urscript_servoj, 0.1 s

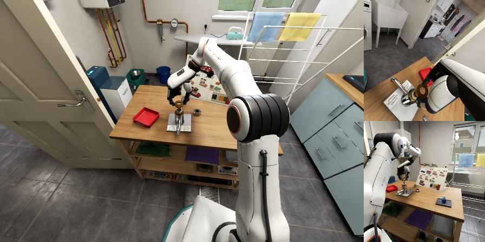R joints -31 35 60 3 107 -130, 524 431 176, -1 -1 -100, -56 83 0, 25, tips 21 35 176, 21 98 178, 9 64 89, -14 61 80, -31 60 72. Torso joints 432. Base. Camera 14 190 647, 61 27 -74, 40 -92 0
servoj([-0.5386, 0.6169, 1.0494, 0.0505, 1.8625, -2.2615])
rq_move(209)
set_thumb([0.021, 0.035, 0.176])
set_index([0.021, 0.098, 0.178])
set_middle([0.009, 0.064, 0.089])
set_ring([-0.014, 0.061, 0.080])
set_little([-0.031, 0.060, 0.072])
set_torso([0.432])
set_base([0.000, 0.000, 0.0000])

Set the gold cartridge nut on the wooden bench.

servoj([-0.5319, 0.6086, 1.0508, 0.0435, 1.8755, -2.2692])
rq_move(238)
set_thumb([0.023, 0.056, 0.172])
set_index([0.024, 0.079, 0.173])
set_base([0.000, 0.000, -0.0002])
